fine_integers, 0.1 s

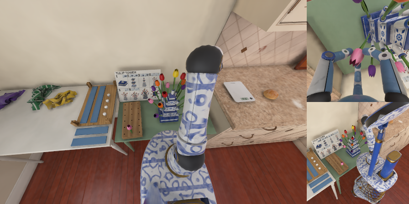R 461 -185 269, 1 14 -99, 71 70 10, 29, tips 0 -23 146, 19 10 146, -20 11 146. Base. Camera 12 146 866, 57 -4 -82, -7 -100 0
46059,-18468,26944,-11832,-28585,-2024,2868,0,-2256,14606,1862,1045,14625,-2011,1139,14621,0,0,0

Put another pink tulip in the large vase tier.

45905,-17921,25226,-11790,-28483,-2401,1384,0,-1486,14305,1030,652,14301,-935,414,14121,-10,1,0
